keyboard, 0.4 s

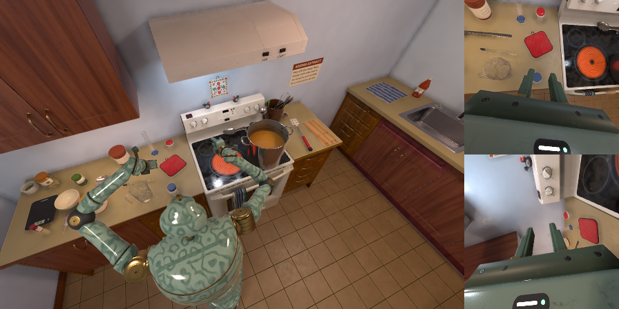R -149 874 797, -55 26 79, 14 97 -21, 32. L -471 824 586, -8 80 60, 99 -1 14, 30. Base. Camera 1234, -3 79 62, 100 3 0

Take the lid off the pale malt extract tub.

B -5 104 0.1
